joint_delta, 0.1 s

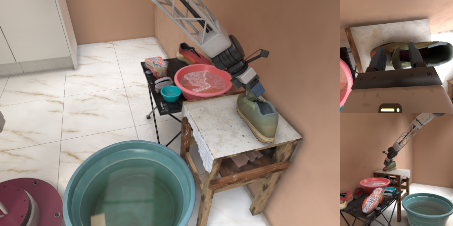R joints -45 34 46 55 109 -17 60, 854 750 233, 63 23 -74, 64 -70 33, 55. Camera 927 -58 746, -36 67 -65, 88 48 1

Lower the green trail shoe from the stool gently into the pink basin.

R500500500500500500500460
